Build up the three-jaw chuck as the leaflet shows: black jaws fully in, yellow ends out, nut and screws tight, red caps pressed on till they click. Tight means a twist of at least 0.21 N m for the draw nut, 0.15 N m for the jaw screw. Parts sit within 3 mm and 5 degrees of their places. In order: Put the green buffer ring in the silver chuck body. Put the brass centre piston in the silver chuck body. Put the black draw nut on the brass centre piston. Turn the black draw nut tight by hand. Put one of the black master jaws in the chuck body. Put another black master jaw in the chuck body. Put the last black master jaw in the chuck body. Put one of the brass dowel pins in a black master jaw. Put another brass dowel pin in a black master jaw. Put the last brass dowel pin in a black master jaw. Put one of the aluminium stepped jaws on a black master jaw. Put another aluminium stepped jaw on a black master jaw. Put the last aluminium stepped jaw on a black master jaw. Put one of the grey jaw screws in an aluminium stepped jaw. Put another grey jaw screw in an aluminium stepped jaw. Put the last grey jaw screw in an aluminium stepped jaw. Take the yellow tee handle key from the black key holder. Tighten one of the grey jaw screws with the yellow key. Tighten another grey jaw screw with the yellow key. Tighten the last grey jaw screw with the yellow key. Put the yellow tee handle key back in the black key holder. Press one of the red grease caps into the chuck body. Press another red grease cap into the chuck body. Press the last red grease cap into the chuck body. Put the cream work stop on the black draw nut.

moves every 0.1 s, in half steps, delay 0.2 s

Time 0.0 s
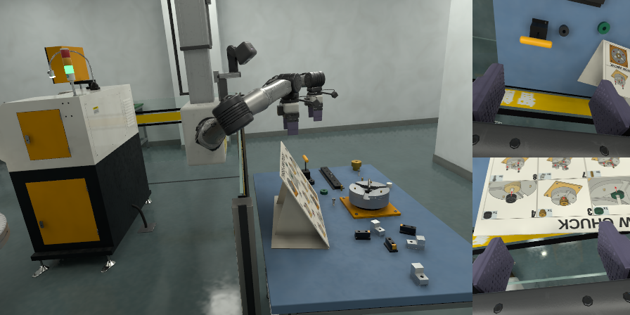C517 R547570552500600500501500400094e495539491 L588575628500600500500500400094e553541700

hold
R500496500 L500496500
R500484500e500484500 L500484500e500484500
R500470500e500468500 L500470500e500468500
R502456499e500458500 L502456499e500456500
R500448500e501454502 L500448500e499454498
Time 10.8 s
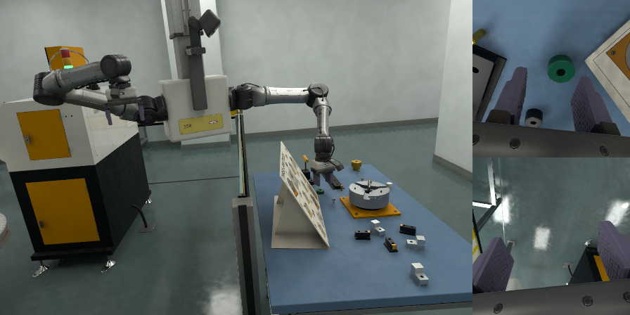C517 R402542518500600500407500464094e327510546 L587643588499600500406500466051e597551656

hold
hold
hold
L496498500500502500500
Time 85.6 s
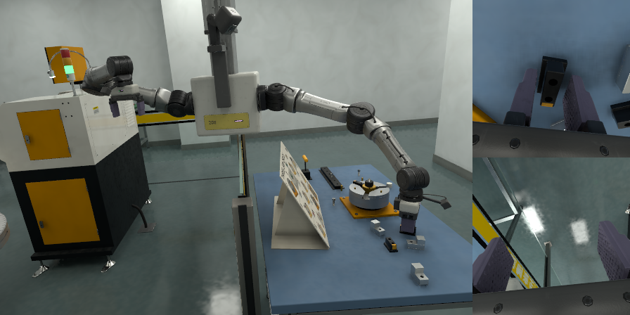C517 R393542553500600500401500514094e340510614 L636650493500600500444500417032e618565563

hold
hold
L500500500500500500468
hold
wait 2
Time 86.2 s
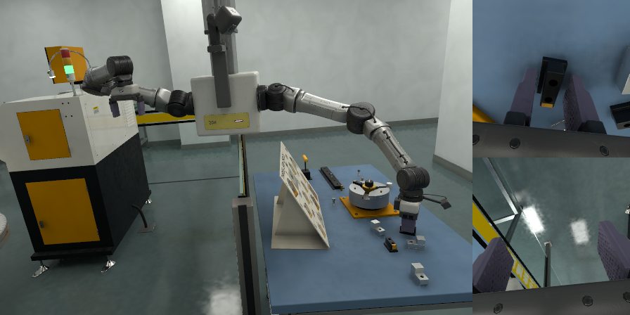C517 R393542553500600500401500514094e340510614 L636650493500600500445500416032e618565563

hold
hold
hold
hold
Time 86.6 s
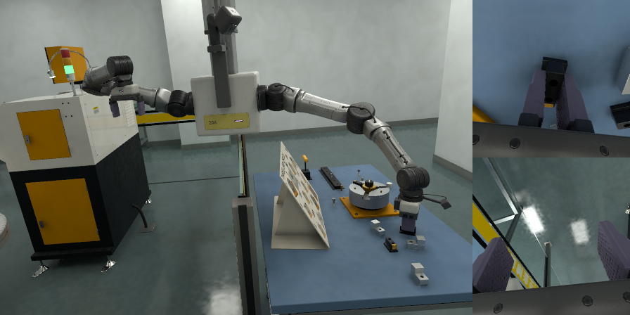C517 R393542553500600500401500514094e340510614 L636650493500600500445500416016e618565563

L500470500
L501438502500502500500
L511410508500514500500
L520406517500530500500
L530434532500552500500
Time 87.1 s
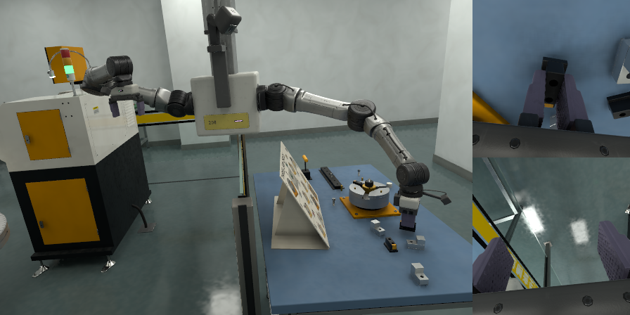C517 R393541553500600500401500514094e340510614 L636642494500600500444500417016e622559567

L539472543500570500500
L542496550500580500500
L544502549500582500500
L547502550502584499500
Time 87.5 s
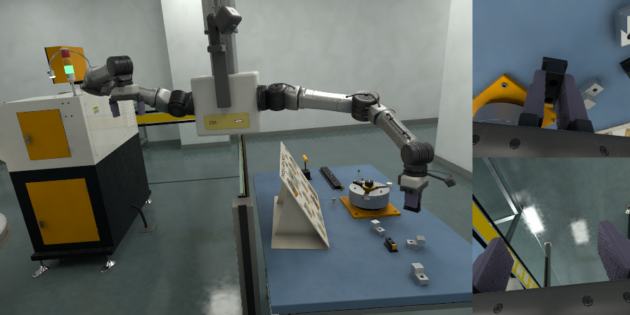C517 R393542553500600500401500514094e340510614 L642630500500600500419500441016e627555574

L543502552502584499500
L535502554500584500500
L527502556500584500500
L517500559500584500500
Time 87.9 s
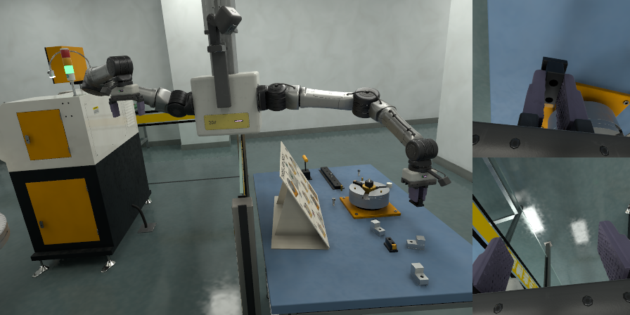C517 R393541553500600500401500514094e340510614 L651631510500600500400500498016e631553582

L508500562500584500500
L501502565500584500500
L494502566500584500500
Re500500500 L493502567500584500500e510478558
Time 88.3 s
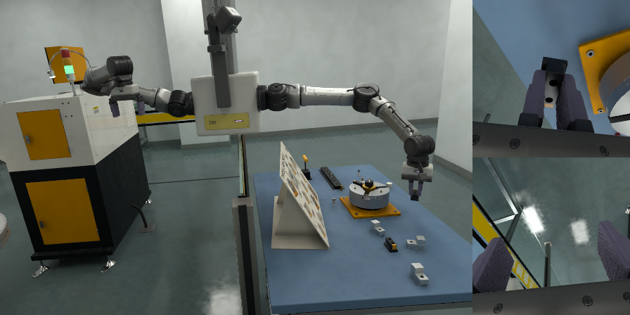C517 R393542553500600500401500514094e340510614 L655631523500600500418500557016e634549593

L493502567500584500500
L492502561501576502500
L491502552503564501500
L478500532500542500500
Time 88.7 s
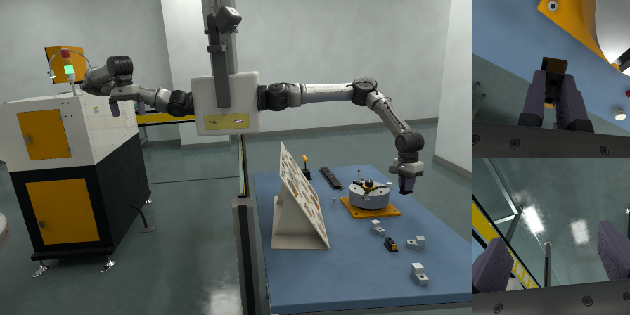C517 R393542553500600500401500514094e340510614 L654632537501600499466501594016e636543605

L468500517500522500500
L476500506500510500500
hold
L500498500
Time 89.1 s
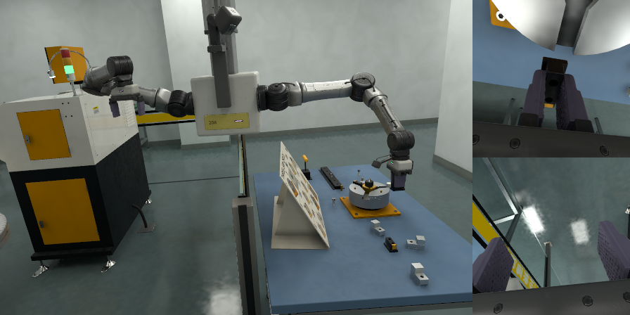C517 R393542553500600500401500514094e340510614 L650633545500600500499500600016e636540611

hold
hold
L498498501
L496498502
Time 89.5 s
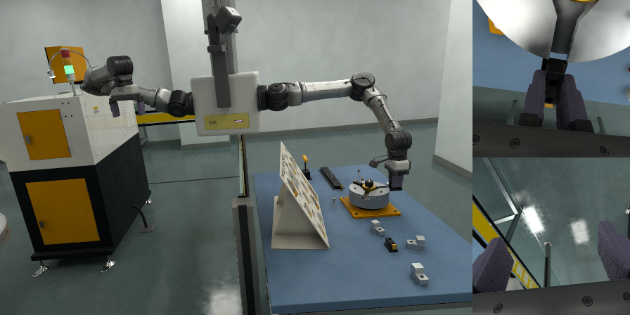C517 R393542553500600500401500514094e340510614 L649633545500600500500500600016e636540611

L494500501
L491500500
L488500499
L488498499
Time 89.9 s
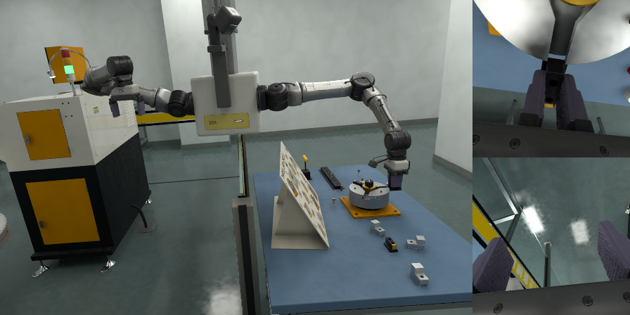C517 R393542553500600500401500514094e340510614 L648633545500600500500500600016e636540612

L488498499
L488498499
L488498499
L488498499
